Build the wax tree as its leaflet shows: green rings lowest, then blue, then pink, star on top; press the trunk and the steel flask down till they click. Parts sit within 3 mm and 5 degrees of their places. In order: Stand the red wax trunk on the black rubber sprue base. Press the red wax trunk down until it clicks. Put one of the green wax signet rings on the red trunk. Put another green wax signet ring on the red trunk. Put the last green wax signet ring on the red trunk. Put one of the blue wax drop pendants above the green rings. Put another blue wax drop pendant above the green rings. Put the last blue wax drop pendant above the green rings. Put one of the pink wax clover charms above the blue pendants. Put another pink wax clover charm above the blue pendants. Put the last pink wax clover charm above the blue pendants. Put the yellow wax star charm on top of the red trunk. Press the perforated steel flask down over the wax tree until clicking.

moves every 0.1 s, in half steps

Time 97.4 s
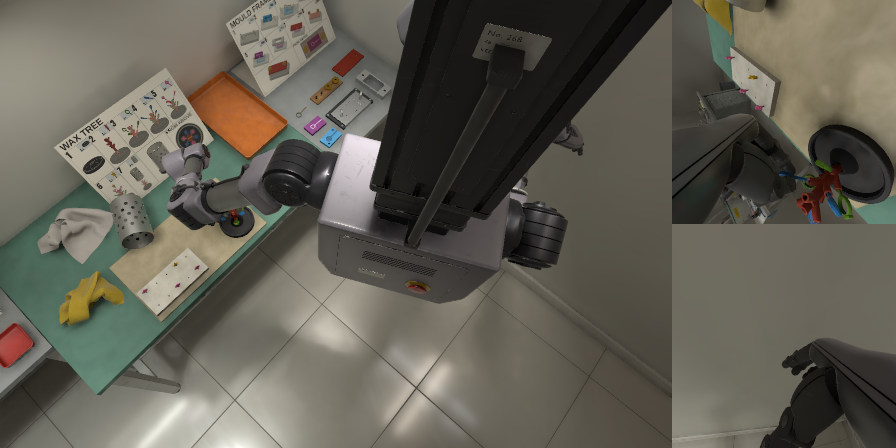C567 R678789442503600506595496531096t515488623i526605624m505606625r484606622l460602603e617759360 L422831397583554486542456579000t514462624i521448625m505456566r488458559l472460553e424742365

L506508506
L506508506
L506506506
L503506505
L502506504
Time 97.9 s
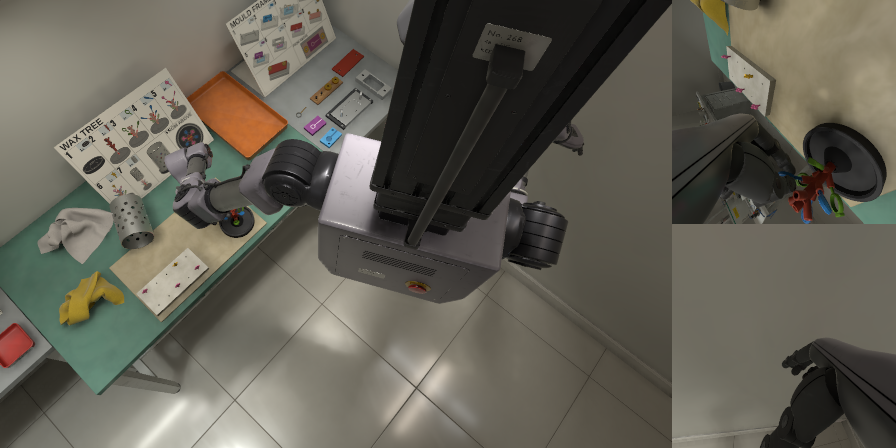C567 R678789442503600506595496531096t515488623i526605624m505606625r484606622l460602603e617759360 L423833398583554486542456579000t514462624i521448625m505456566r488458559l472460553e426744367

L504504503
hold
hold
hold
hold
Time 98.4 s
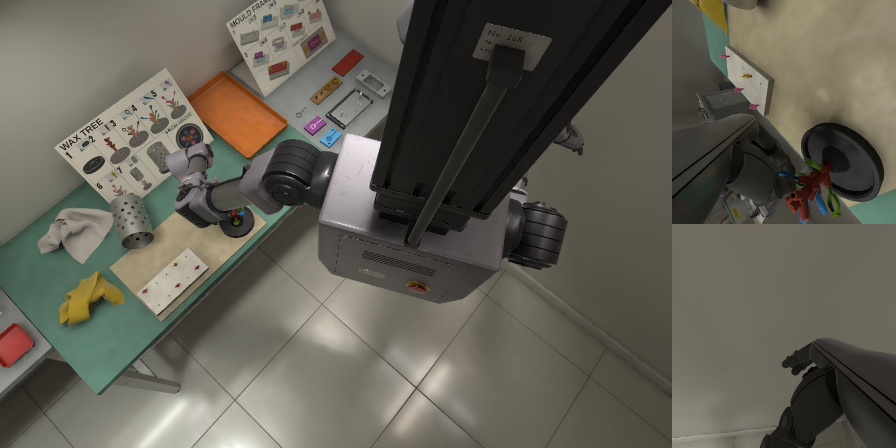C567 R678789442503600506595496531096t515488623i526605624m505606625r484606622l460602603e617759360 L423833398583554486542456579000t514462624i521448625m505456566r488458559l472460553e427745368

L500502500504500495500
L499502498508500493500t502495499i500505499
L499502498506500494500t501498500i500502500
Lt500501500i500499500
hold
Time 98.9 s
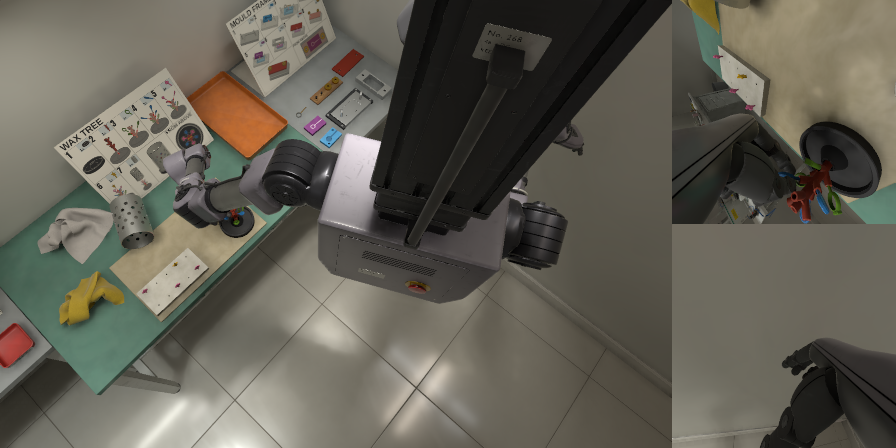C567 R678789442503600506595496531096t515488623i526605624m505606625r484606622l460602603e617759360 L423834398585552488541452578000t514463625i521447626m505456566r488458559l472460553e426744367

Lt500501499i500499499
Lt500501500i500499500
Lt500503500i500497500
Lt500503500
Lt500504500
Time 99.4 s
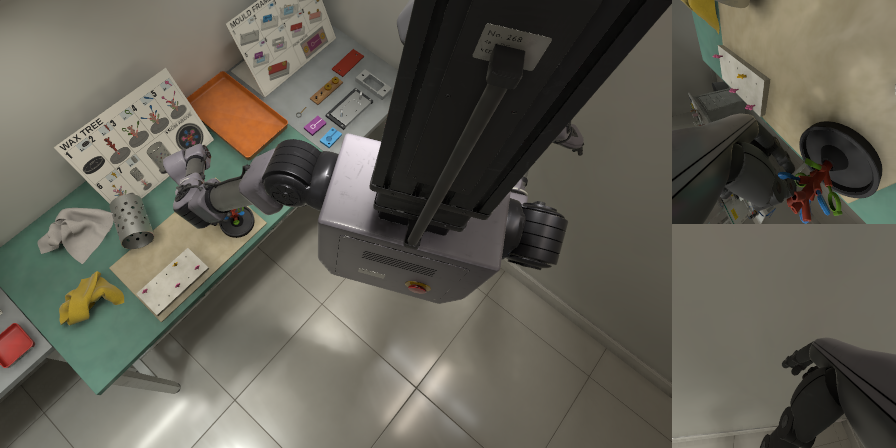C567 R678789442503600506595496531096t515488623i526605624m505606625r484606622l460602603e617759360 L423834398585552488541452578000t514465624i521444625m505456566r488458559l472460553e426744367

Lt501503500
L498498501
L494492494t501502500
L487484484
L480480479501504502500t500500501i500498500m500500502r500501501l500501501
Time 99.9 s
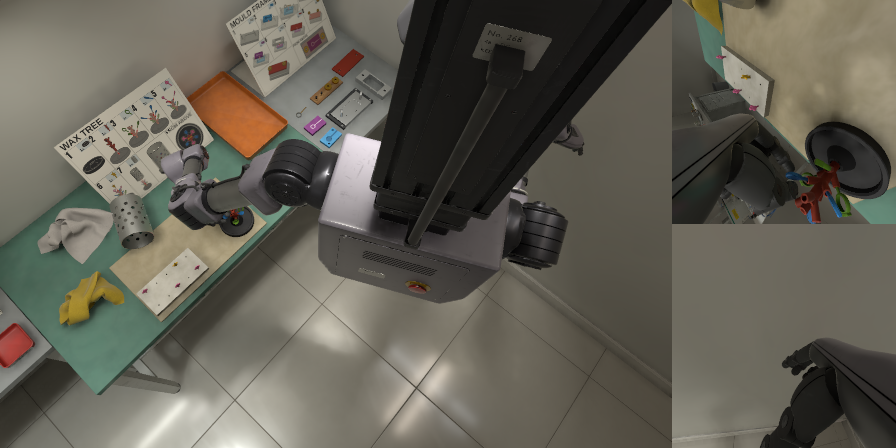C567 R679789442503600506595496531096t515488623i526605624m505606625r484606622l460602603e617759360 L421832396584552487541452578003t515468624i521444625m505456566r488458559l472461553e424742365

L479478477501508506500t500500501i500496500m500500505r500501504l500501503
L476482477502518512500i500496500m500500506r500501505l500501504
L471488472503526519500i500497500m500500505r500501505l500501504
L465494469505530522500t500500499m500500503l500501503
L460500465506530524500i500499500m500500502r500500502
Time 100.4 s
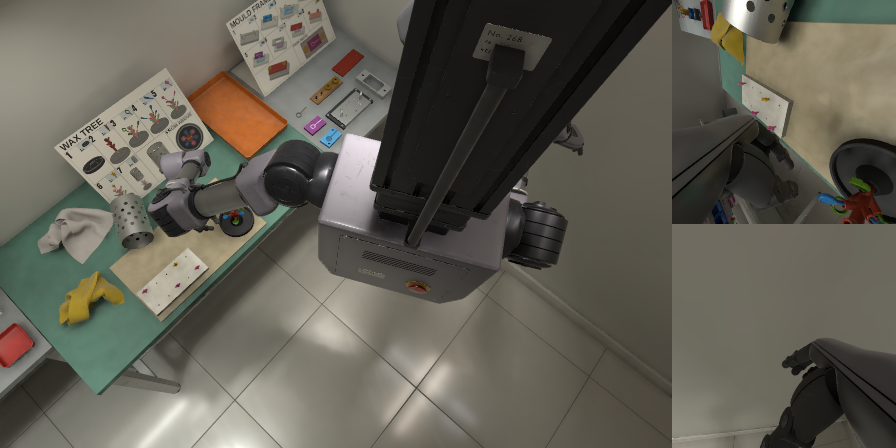C567 R679789442503600506595496531096t515488623i526605624m505606625r484606622l460602603e617759360 L413829389572564474562457566005t515468625i522439625m505457573r489460565l473462558e417734358

L454506461505530527500r500500501l500500501
L453510460504530525500m500500501r500500501l500500501
L453510455506532524500
L452510453506530524500
L450512450507530526500
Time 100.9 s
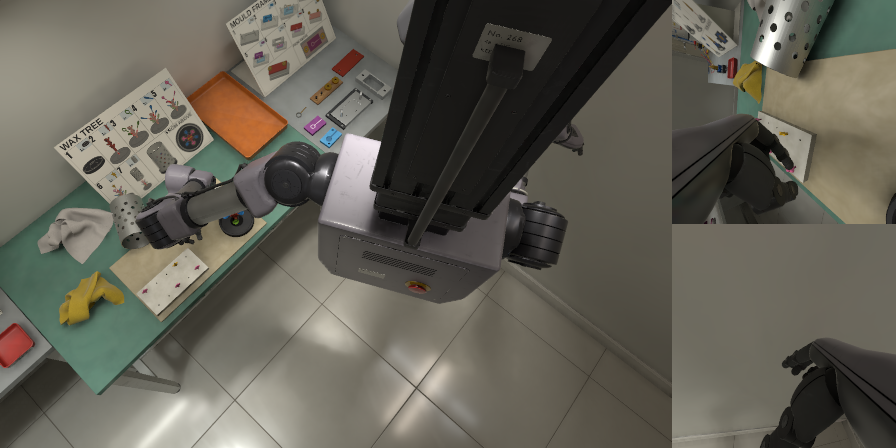C567 R678789442503600506595496531096t515488623i526605624m505606625r484606622l460602603e617759360 L400832377547579461585471544005t515468624i522439625m505457574r489460566l473462560e413729348

L449514448509530525500
L448512446509530525500
L448510446509530525500
L450510445508530523500
L449512444508530523500
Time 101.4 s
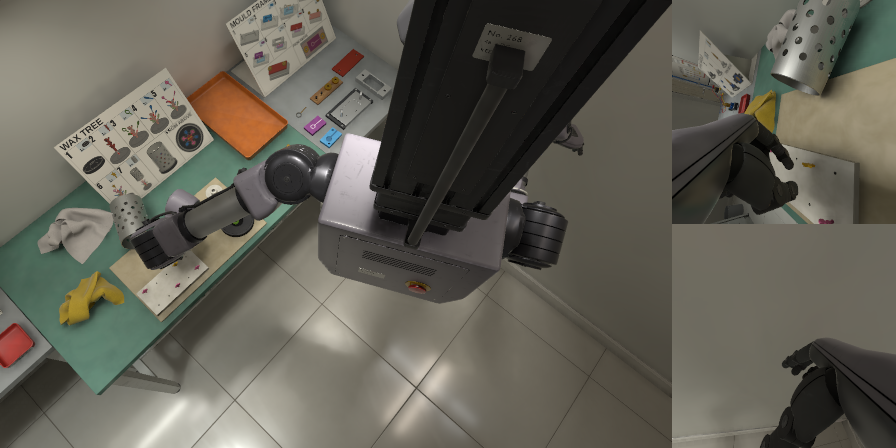C567 R679789442503600506595496531096t515488623i526605624m505606625r484606622l460602603e617759360 L387835365520588458597487519005t515468624i522439625m505457574r489460566l473462560e414726335

L449510444509530525500
L449508444511532524500
L450508441511532524500
L451508443511532524500
L454506445510532522500
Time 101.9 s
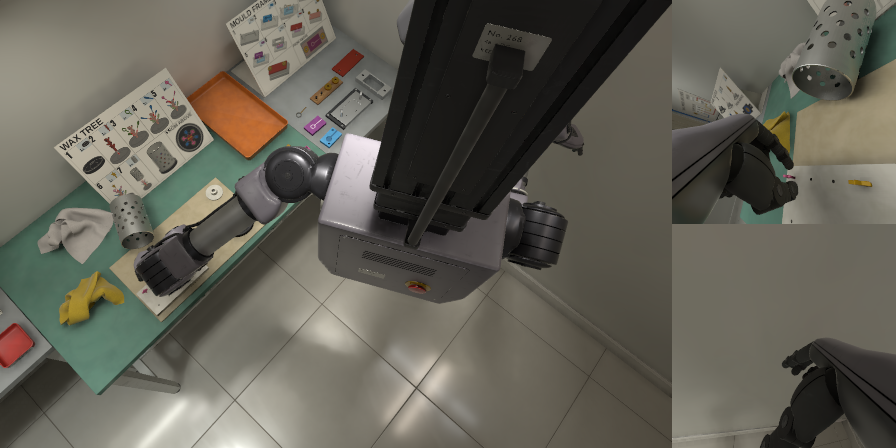C567 R679789442503600506595496531096t515488623i526605624m505606625r484606622l460602603e617759360 L371837349487593465599509488005t515468624i522439625m505457574r489460566l473462560e419726321

L456504449508532523500
L463504457507532521500
L474506464507528517500
L485504476505518509500
hold
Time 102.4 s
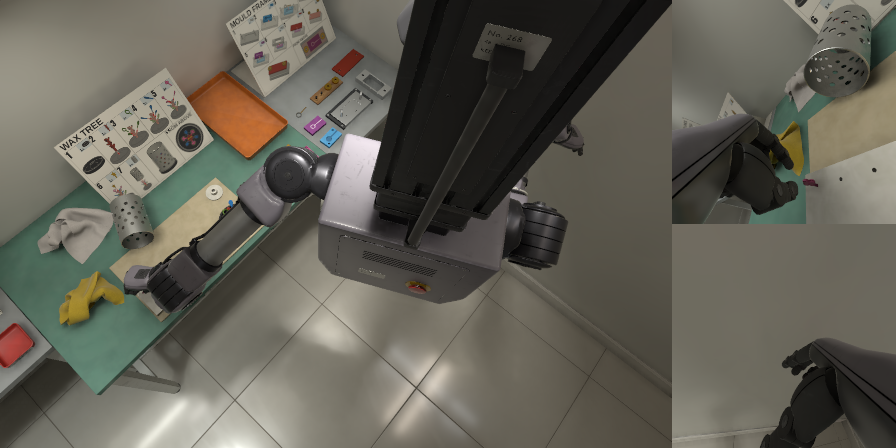C567 R679789442503600506595496531096t515488623i526605624m505606625r484606622l460602603e617759360 L363838341469591474592522467005t515468624i522439625m505457574r489460566l473462560e425728314

hold
hold
L499508498
L500516500501498502500
L500526500
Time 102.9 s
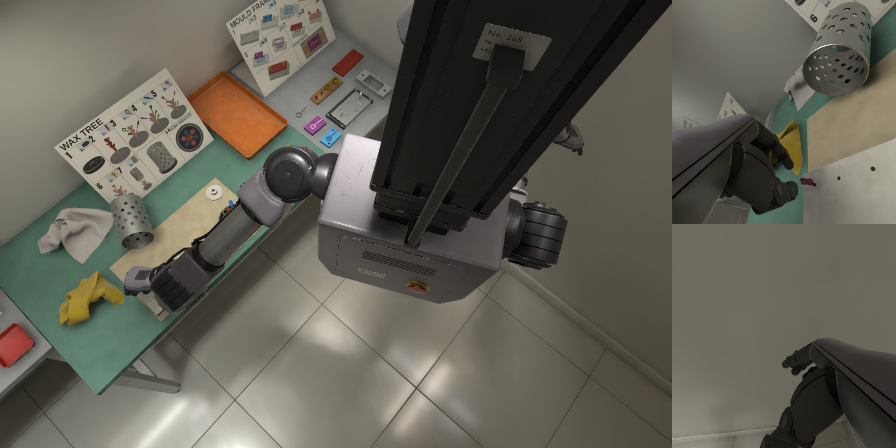C567 R678789442503600506595496531096t515488623i526605624m505606625r484606622l460602603e617759360 L363840341468591474592523468005t515468624i522439625m505457574r489460566l473462560e426730314

L501530502
L500528500
L500522500
L500514500
L500508500
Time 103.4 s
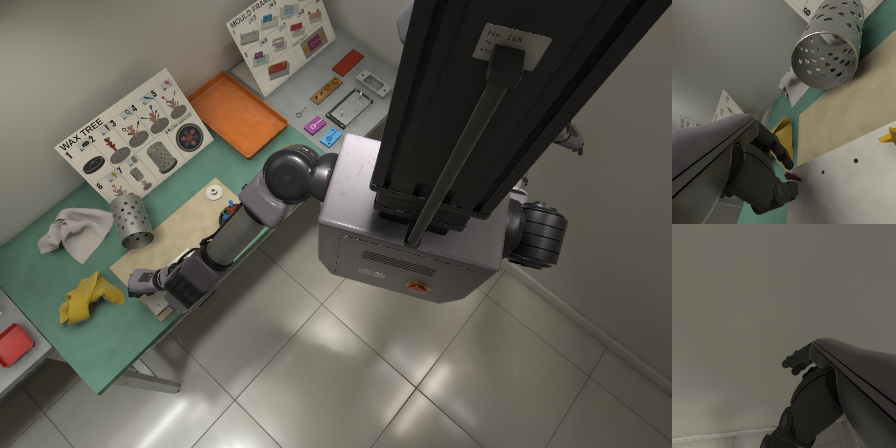C567 R679789442503600506595496531096t515488623i526605624m505606625r484606622l460602603e617759360 L363846341468591474592523468005t515468624i522439625m505457574r489460566l473462560e430737317

hold
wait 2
Lt501498500i500503500
Lt500496500i499505500
hold
Lt500497500i500505500
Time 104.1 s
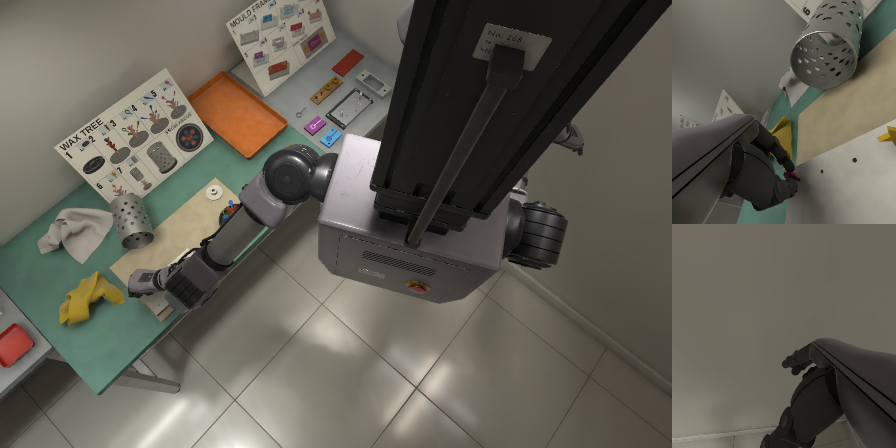C567 R679789442503600506595496531096t515488623i526605624m505606625r484606622l460602603e617759360 L363846341468591474592523468000t515465624i521443626m505457574r489460566l473462560e430738317

Lt500497500i499505500
Lt500497500i499505500
Lt500497501i500505500
Lt500501500i500502499
Lt501496498i500506497m500500499r500500499l500500499
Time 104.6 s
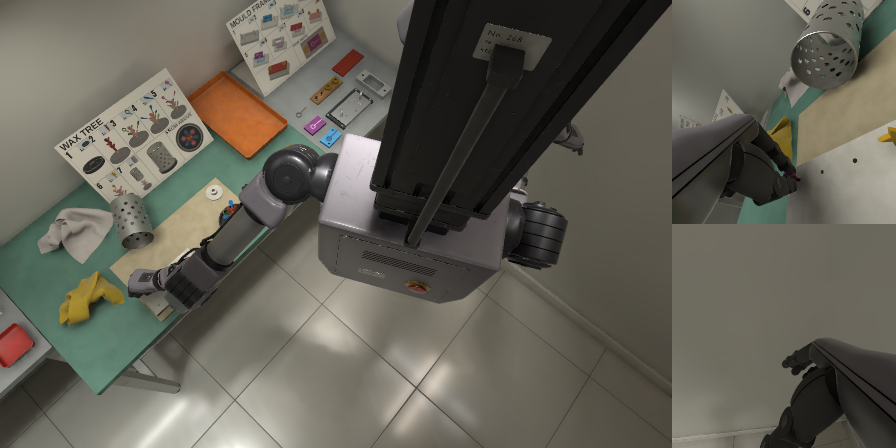C567 R678789442503600506595496531096t515488623i526605624m505606625r484606622l460602603e617759360 L363846341468591474592523468000t514464625i521449626m505457574r489460566l473462560e430738317

Lt501494497m500500497r500500497l500500497
L502498499i500503498
L502492499m500500497r500500497
L502486499t502494499m500500497r500500497l500500498
L499480498m500500497l500500498
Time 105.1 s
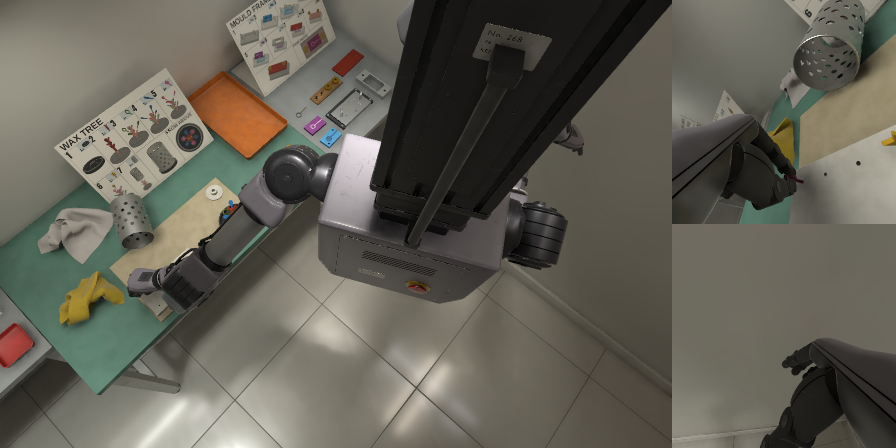C567 R679789442503600506595496531096t515488623i526605624m505606625r484606622l460602603e617759360 L363844341468591474592523468000t514464624i521451625m505457570r489460562l473462556e429736316

L499478498
L498478501i500501499m500500497r500499498l500499498
L498484501
L500492500
hold
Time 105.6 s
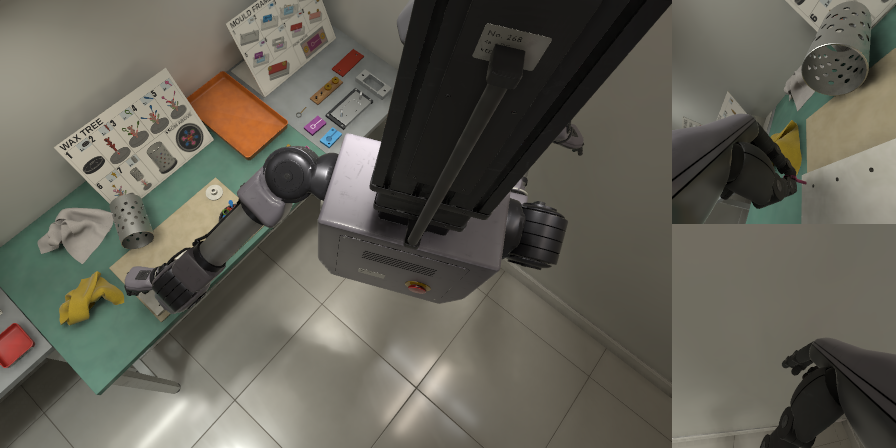C567 R678789442503600506595496531096t515488623i526605624m505606625r484606622l460602603e617759360 L363840341468591474592523468000t514464625i521451625m505457566r488459559l473461554e427731314

hold
hold
L507494517499494498500
L515490535498486496500
L521486559497480495500
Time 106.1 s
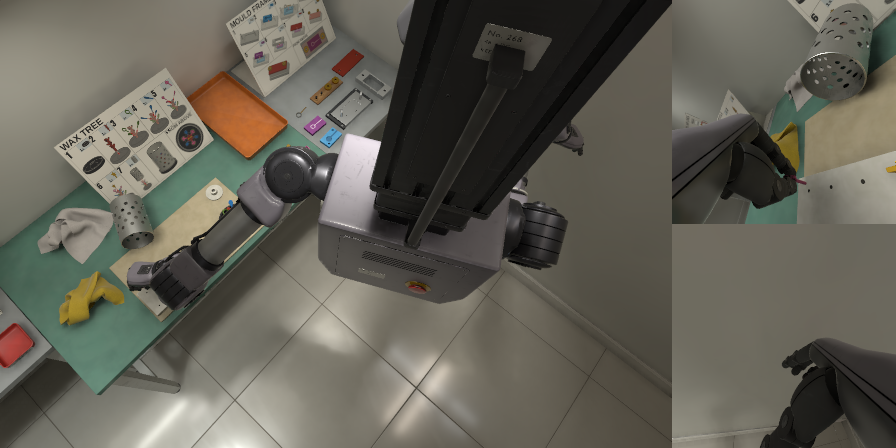C567 R679789442503600506595496531096t515488623i526605624m505606625r484606622l460602603e617759360 L365839345471591472594521474000t514464625i521451625m505457566r488459559l473461554e425730315

L527484572496476493500
L538484582494476489500
L546486589492476486500
L552486592490476482500
L555488593489478479500
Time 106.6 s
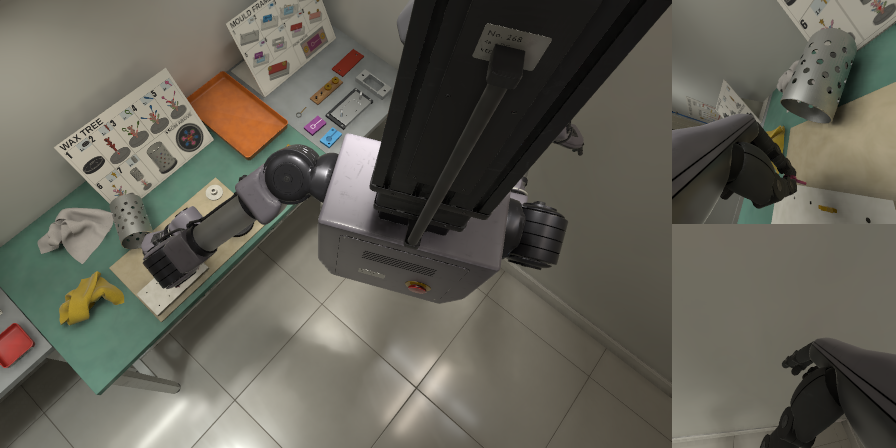C567 R678789442503600506595496531096t515488623i526605624m505606625r484606622l460602603e617759360 L377835366489592462599509493000t514464625i521451625m505457566r488459559l473461554e420731327

L560488590489480476500
L562488585488484474500
L565486583488486470500
L566484580487486468500
L565484574486488466500
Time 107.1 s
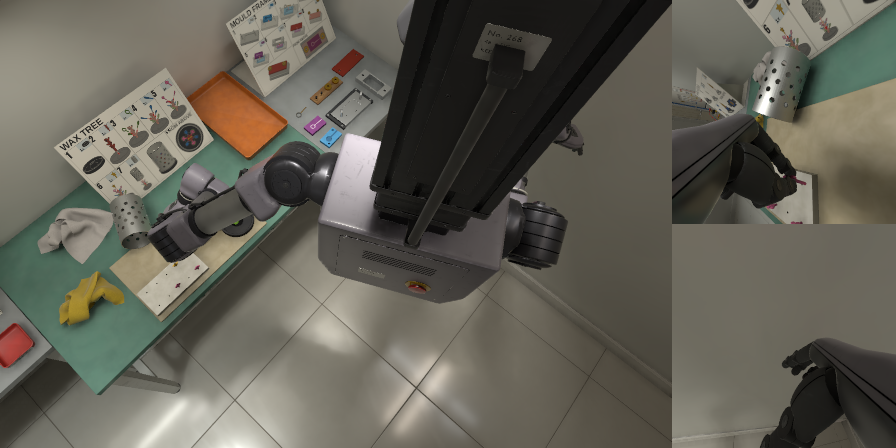C567 R678789442503600506595496531096t515488623i526605624m505606625r484606622l460602603e617759360 L393832385514588454599487506000t514464625i521451625m505457566r488459559l473461554e418735343

L566484571488490465500
L563482566488492465500
L559482559488494465500
L555482552488494465500
L551484548488496465500
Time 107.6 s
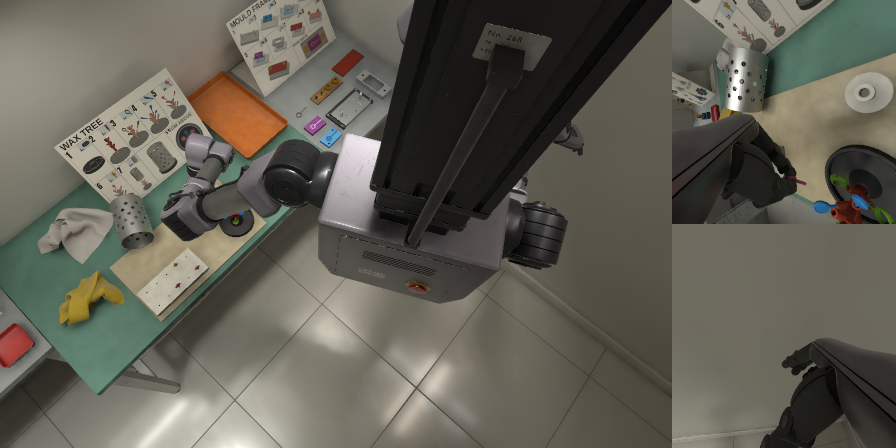C567 R679789442503600506595496531096t515488623i526605624m505606625r484606622l460602603e617759360 L411826403545572447588456516000t514464625i521451625m505457566r488459559l473461554e422741358

L540488535490496469500
L531492524491496475500
L517496511494498485500
hold
hold
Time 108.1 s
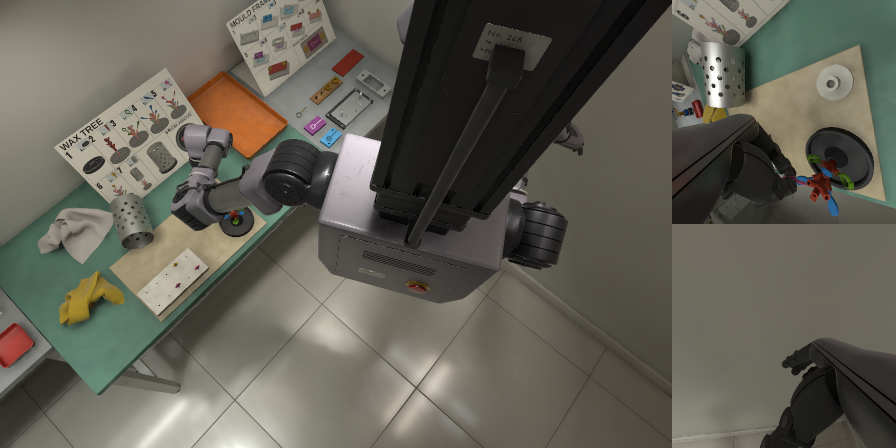C567 R678789442503600506595496531096t515488623i526605624m505606625r484606622l460602603e617759360 L417824407556561444580444521000t514464625i521451625m505457566r488459559l473461554e425744365

L498500501
hold
L500502500503498501500
L503504496504496503500
L503504496503498505500
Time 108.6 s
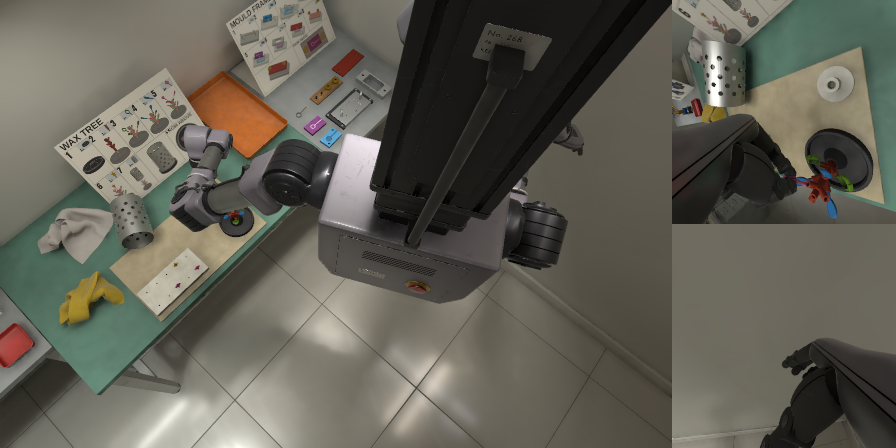C567 R678789442503600506595496531096t515488623i526605624m505606625r484606622l460602603e617759360 L417825407557563446581445521000t514464625i521452625m505457566r488459559l473461554e425743365

L502504499502498504500
Lt502493497i500500499m500499500
hold
hold
hold
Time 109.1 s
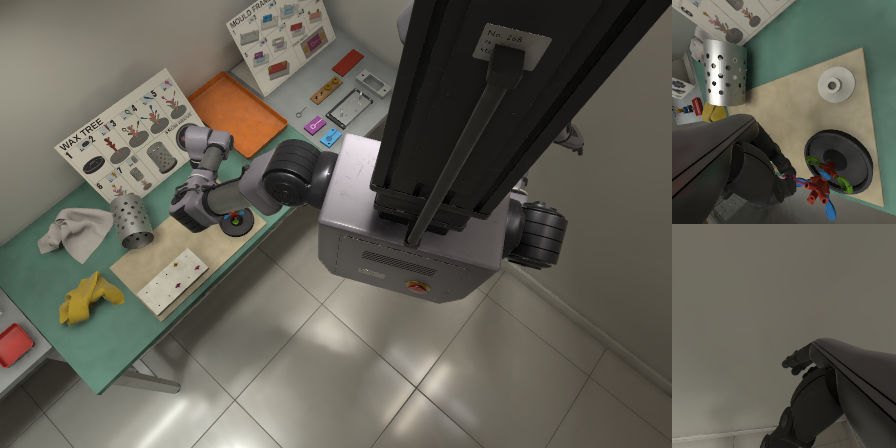C567 R679789442503600506595496531096t515488623i526605624m505606625r484606622l460602603e617759360 L418825407556563447581446521000t514464624i521451625m505456566r488459559l473461554e425743364

L500498500504502503500
L502500499505504504500
L505502497504502503500
L508506498
L508506498
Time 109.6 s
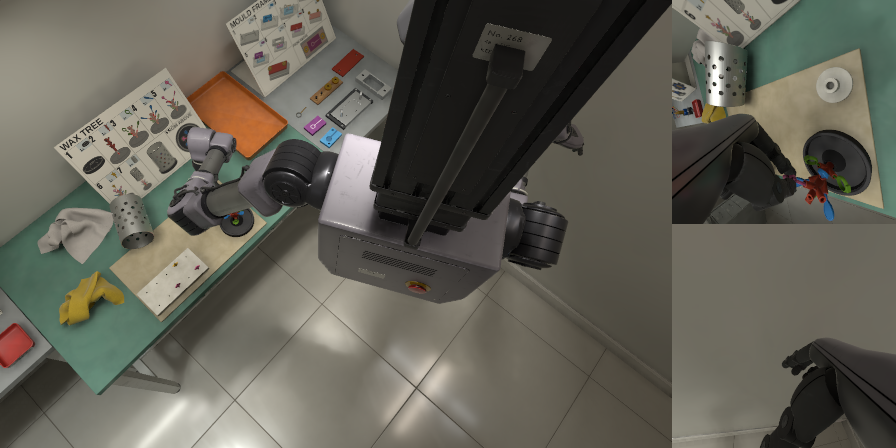C567 R678789442503600506595496531096t515488623i526605624m505606625r484606622l460602603e617759360 L419826406554566448583447519000t514464624i521451625m505456566r488459559l473461554e424743362

L508508498
L508508498
L506506499
hold
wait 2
L499502498500500496500
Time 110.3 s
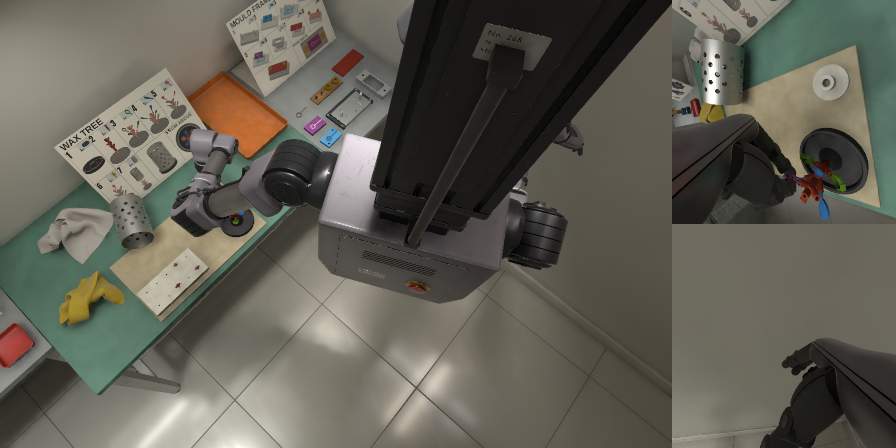C567 R678789442503600506595496531096t515488623i526605624m505606625r484606622l460602603e617759360 L420827406554566448582447519000t514464624i521451625m505456566r488459559l473461554e425744362

L497504499497500490500t502495499
L498502501498500492500t501498500
Lt500501500i500499500
hold
Li500498501
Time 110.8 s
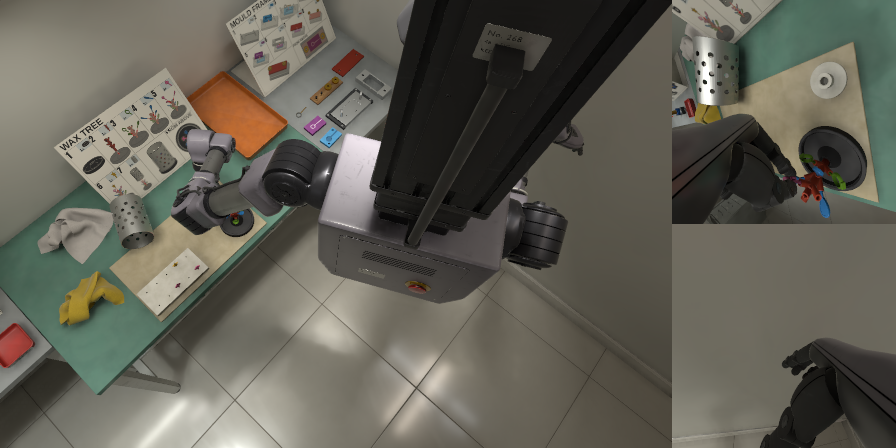C567 R678789442503600506595496531096t515488623i526605624m505606625r484606622l460602603e617759360 L420827406557563447580443519000t513467624i520452625m505456566r488459559l473461554e426744363

Lt500500499i500497501
Lt501502500i501494502
Lt501505500i501491501m500500502r500501502l500500502
Li501489500m500501505r500501504l500501504
Lt501502500i501492500m500500506r500501505l500501504
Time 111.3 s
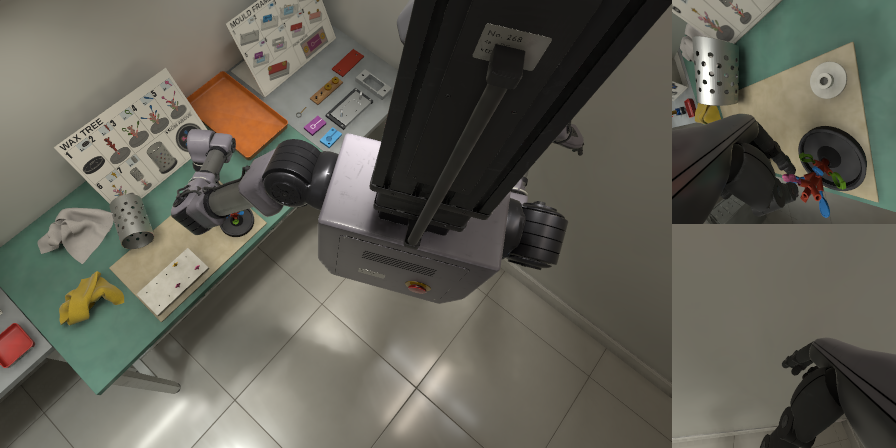C567 R679789442503600506595496531096t515488623i526605624m505606625r484606622l460602603e617759360 L420827406557563447580443519005t514470624i521444627m505456568r489460561l473462555e426744363

Lt500499500i500497498m500500505r500500504l500501503
Lt500498500m500500503r500500503l500500502
L498500501t500497501i500501500
L490492503t500497500m500500501l500500501
L481486506t500497500m500500501
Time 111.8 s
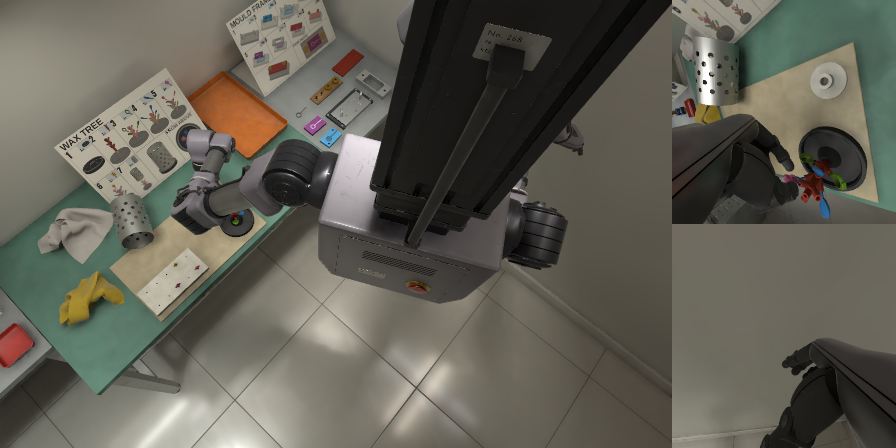C567 R679789442503600506595496531096t515488623i526605624m505606625r484606622l460602603e617759360 L419827406557563447580443519005t515468625i521441626m505456573r489460566l473462559e425744363

L476480506501502502500t500497500
L477482503501504506500t501500500i500498500
L477486492501510515500t500502500i500497500
L474492478503516521500t500502500
L472502461503518526500
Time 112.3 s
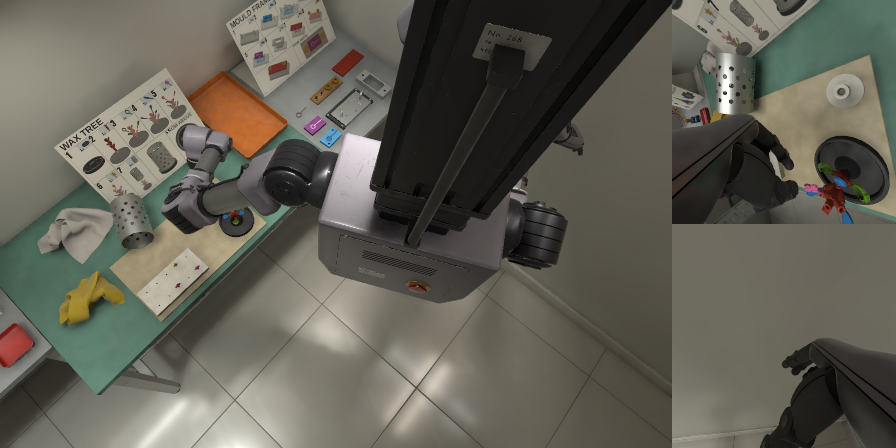C567 R679789442503600506595496531096t515488623i526605624m505606625r484606622l460602603e617759360 L412823405547569445586451513005t515468624i522439626m505456574r489460566l473463559e421740361

L471510447502518529500
L475518436501520531500
L473522430502520533500
L472524424502520533500
L473524421501520531500
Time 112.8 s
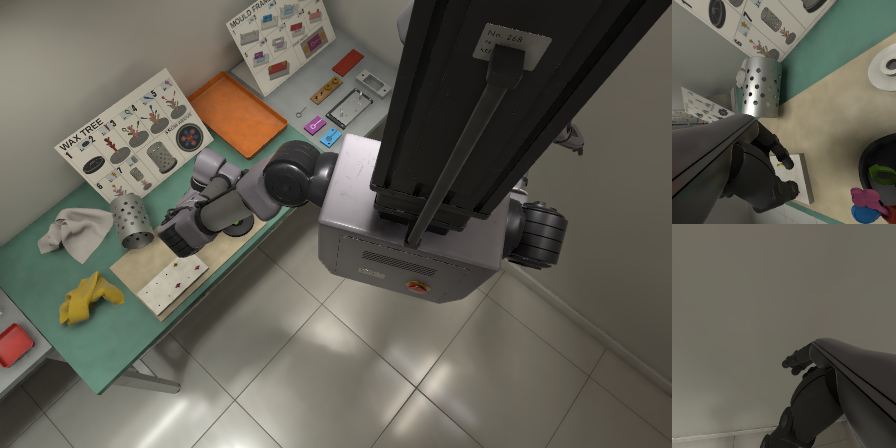C567 R679789442503600506595496531096t515488623i526605624m505606625r484606622l460602603e617759360 L404828389517578440597476496006t515468624i522439626m505456574r489460566l473463559e422740346

L472524419501520531500
L474522419501520531500
L471520413502520533500
L472520411502520533500
L473520412502520533500
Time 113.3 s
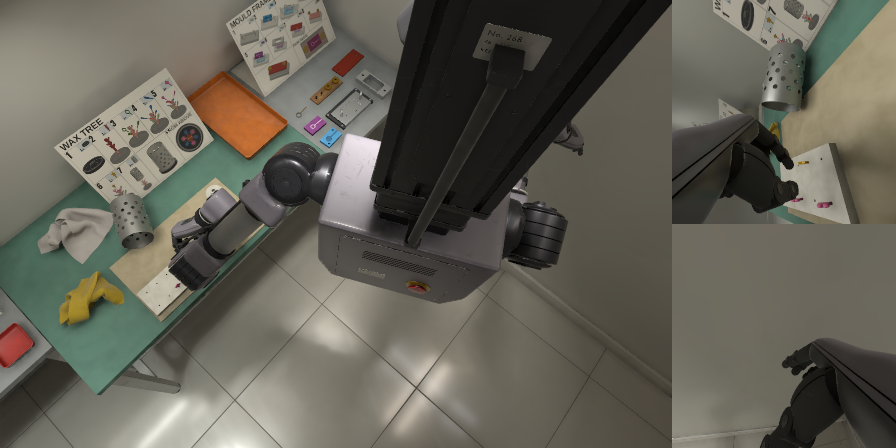C567 R678789442503600506595496531096t515488623i526605624m505606625r484606622l460602603e617759360 L395833368484579441598504478006t515468624i522439626m505456574r489460566l473463559e430743327

L477520415502522533500
L480518422503522530500
L482516430502520529500
L485514442501520527500
L491512459502518524500
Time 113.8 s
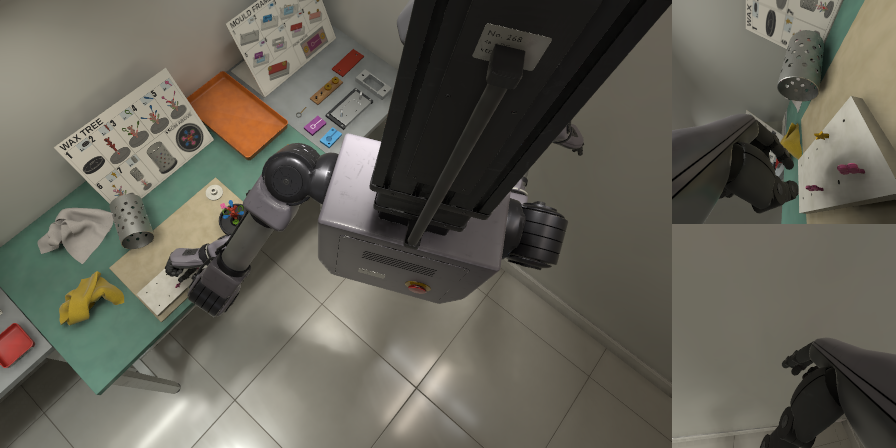C567 R678789442503600506595496531096t515488623i526605624m505606625r484606622l460602603e617759360 L389837349453571448587529461006t515468624i522439626m505456574r489460566l473463559e442745315

L497508479
L498504492
hold
L498498501500500500500
L501500502
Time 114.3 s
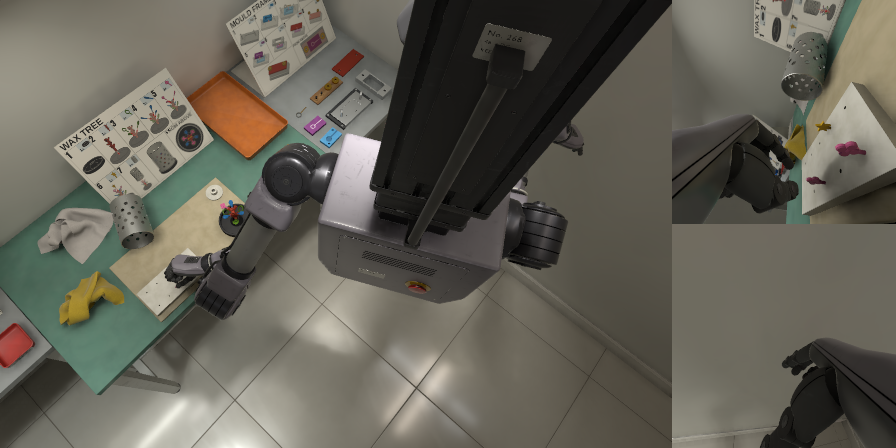C567 R679789442503600506595496531096t515488623i526605624m505606625r484606622l460602603e617759360 L388838346447569451584535458006t515468624i522439626m505456574r489460566l473463559e444746313

L500508500
L502516499
L503524501
L501528502
L498524501
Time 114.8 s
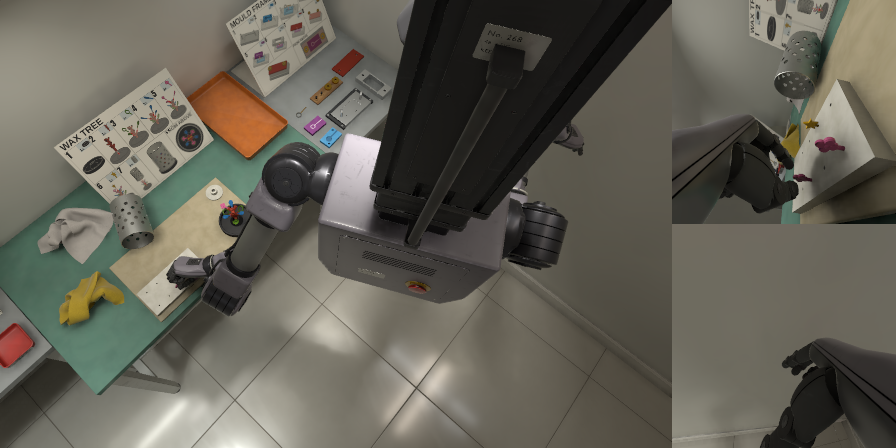C567 R679789442503600506595496531096t515488623i526605624m505606625r484606622l460602603e617759360 L388843346446568450584535458006t515468624i522439626m505456574r489460566l473463559e447750316

L500520500
L500514500
L500510500
hold
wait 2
Lt500496500i500505500
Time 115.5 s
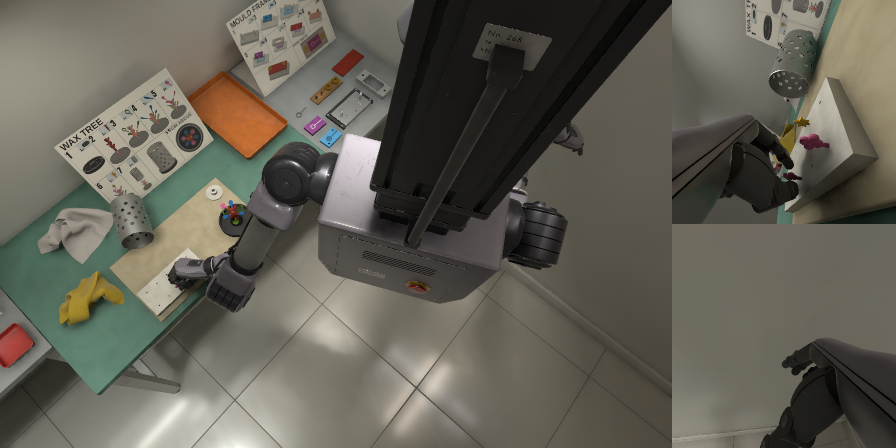C567 R678789442503600506595496531096t515488623i526605624m505606625r484606622l460602603e617759360 L388846346447569451584535458006t515468624i522439626m505456574r489460566l473463559e448752319

Lt500494500i499506500
Li499507500
Lt500495500i499507500
Lt500495500i499506499
Lt500495500
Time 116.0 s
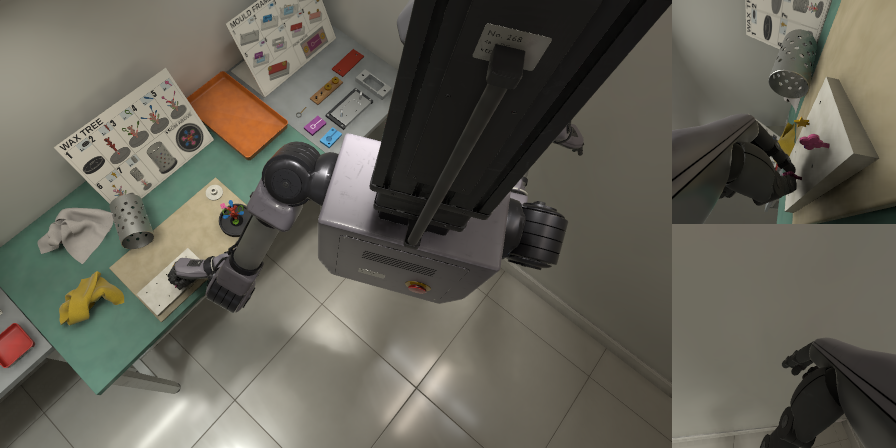C567 R679789442503600506595496531096t515488623i526605624m505606625r484606622l460602603e617759360 L388846346447569451584535458000t515462625i521447626m505456574r489460566l473463559e448752319

Lt501496498i500505498
Lt501494497i499508497m500500497r500500498l500500498
L500496500r500500497
L500492500t501493498i499508497m500500497l500500497
L500486500m500500497r500500497
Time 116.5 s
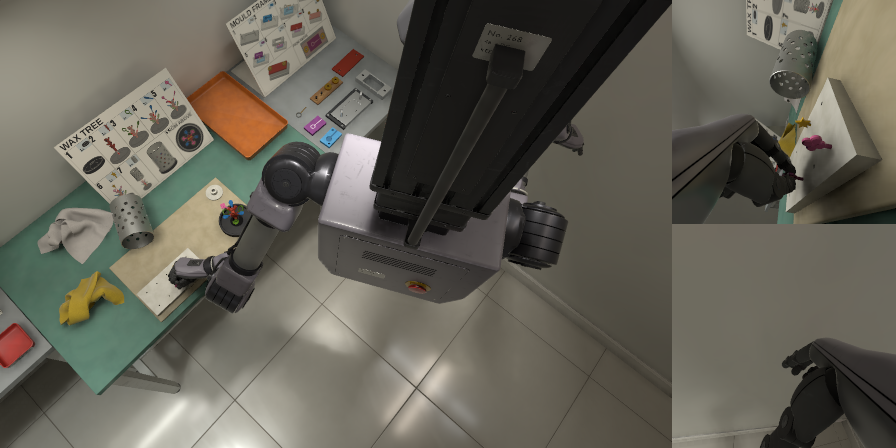C567 R679789442503600506595496531096t515488623i526605624m505606625r484606622l460602603e617759360 L388845346447569451584535458000t514461624i521448626m505456571r489460563l473463557e448751318

L502482499
L499478498t502493498m500500497r500500497l500499498
L500478500
L500482500m500500497r500499498
hold
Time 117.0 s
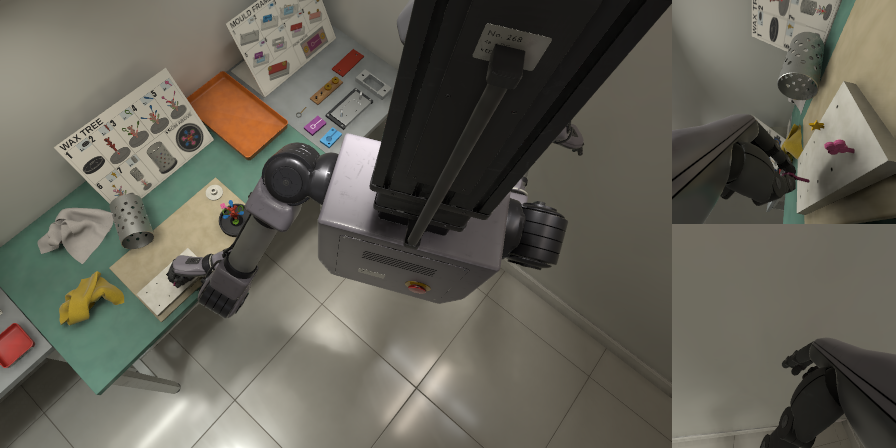C567 R678789442503600506595496531096t515488623i526605624m505606625r484606622l460602603e617759360 L389840346447569451584535458000t514461624i521448626m505456567r489460559l473462554e445748315

hold
hold
hold
L510490515491512500500
L523480531484526500500
L533476544481532499500
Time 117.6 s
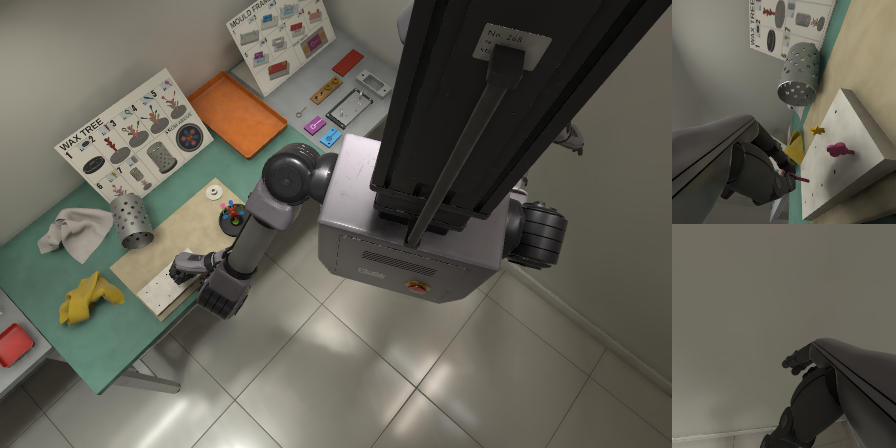C567 R678789442503600506595496531096t515488623i526605624m505606625r484606622l460602603e617759360 L391838349442566451580532449000t514461624i521448626m505456566r488459559l473462554e445747313

L537476548480534497500
L540476553480534497500
L544478556480534497500
L546478559480534497500
L544480560480534497500
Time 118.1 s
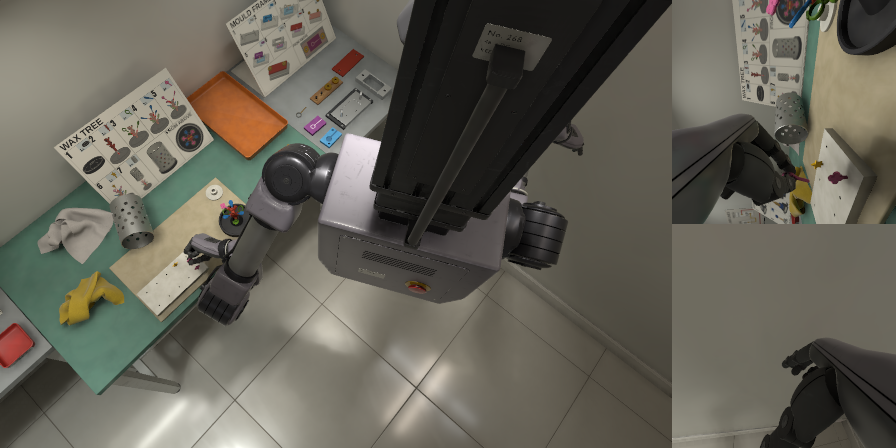C567 R679789442503600506595496531096t515488623i526605624m505606625r484606622l460602603e617759360 L401831363430559460560518423000t514461624i521448626m505456566r488459559l473462554e446746310

L544480560480536497500
L545480562481536499500
L543480559481534499500
L546480559481536499500
L547478557483536498500
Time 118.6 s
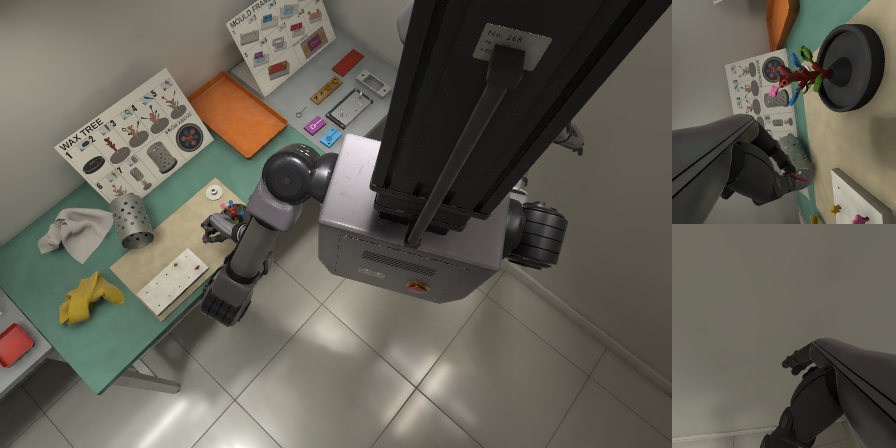C567 R678789442503600506595496531096t515488623i526605624m505606625r484606622l460602603e617759360 L412826380420554473533502406000t514461624i521448626m505456566r488459559l473462554e448746309

L547476554484536500500
L549476553484536500500
L551478552484536500500t503493498i499507498l500499499
L549482553484536500500
L549484553482538501500
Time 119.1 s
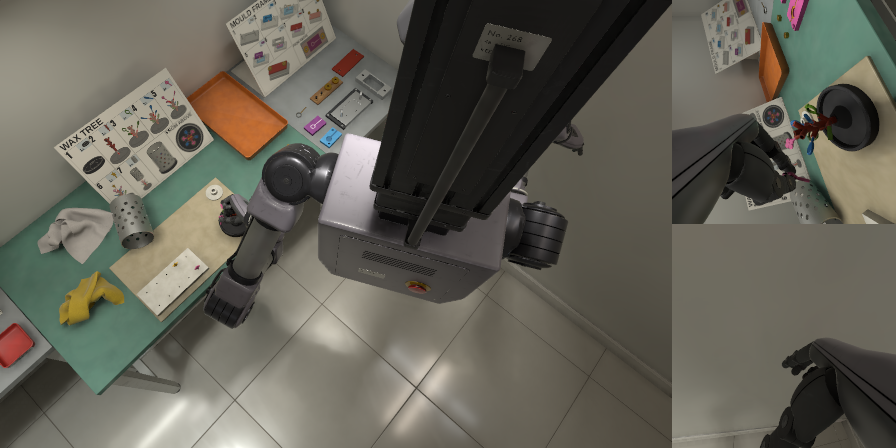C567 R679789442503600506595496531096t515488623i526605624m505606625r484606622l460602603e617759360 L425820395415551492501487401000t515461624i521448626m505456566r488459559l473461554e450747309

L547490552482536501500
L541498551482536501500
L535508547480536502500
L526516540481534503500
L517524532481534503500
